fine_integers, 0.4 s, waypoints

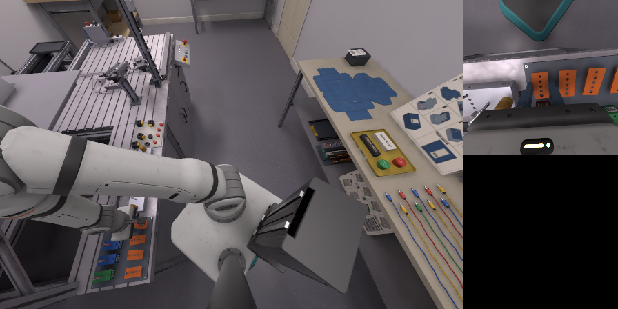R 315 275 19, 0 0 -100, -68 74 0, 31. Base. Camera -39 96 734, 28 -40 -87, -82 -57 0
31497,27466,1935,-11407,29261,-69,3088,0,0,0

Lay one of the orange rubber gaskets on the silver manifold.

32501,26465,6138,-11277,29298,-130,0,24,-5,-5
